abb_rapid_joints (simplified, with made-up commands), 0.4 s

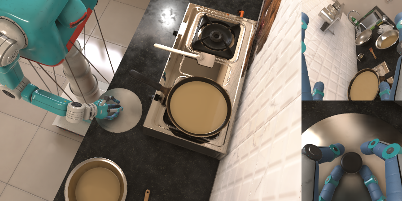R joints -20 3 -1 116 -133 64 -103, 341 -190 38, 55 58 -60, 22 -79 -57, 32, tips 0 -22 124, 25 0 123, 0 24 123, -25 0 123. L joints 49 41 5 110 -65 73 -108, 411 156 582, 6 -100 -7, -100 -6 5, 126, tips 0 73 123, 73 0 123, 0 -73 123, -73 0 123. Torso joints 586. Camera 633 -595 1220, -12 38 -92, 94 35 2
T_ROB_R: MoveAbsJ [-20.3,2.7,-0.8,116.3,-133.3,64.4,-103.3], v10, fine, tool0;
T_ROB_R: g_MoveTo 32.1;
T_ROB_R: Set_thumb [0.0,-22.0,123.6];
T_ROB_R: Set_index [24.6,0.0,123.2];
T_ROB_R: Set_middle [0.0,23.5,123.5];
T_ROB_R: Set_ring [-24.8,0.0,123.4];
T_ROB_L: MoveAbsJ [49.3,40.9,4.9,109.7,-64.6,72.9,-107.8], v10, fine, tool0;
T_ROB_L: g_MoveTo 126.1;
T_ROB_L: Set_thumb [0.0,72.7,123.1];
T_ROB_L: Set_index [72.8,0.0,123.1];
T_ROB_L: Set_middle [0.0,-72.8,123.1];
T_ROB_L: Set_ring [-72.8,0.0,123.1];
Set_torso [585.7];

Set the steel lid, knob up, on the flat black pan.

T_ROB_R: MoveAbsJ [-20.2,2.8,-0.9,115.3,-133.0,63.7,-103.8], v20, fine, tool0;
T_ROB_R: g_MoveTo 5.5;
T_ROB_R: Set_thumb [0.0,-12.2,123.6];
T_ROB_R: Set_index [16.8,0.0,123.3];
T_ROB_R: Set_middle [0.0,14.6,123.7];
T_ROB_R: Set_ring [-15.4,0.0,123.5];
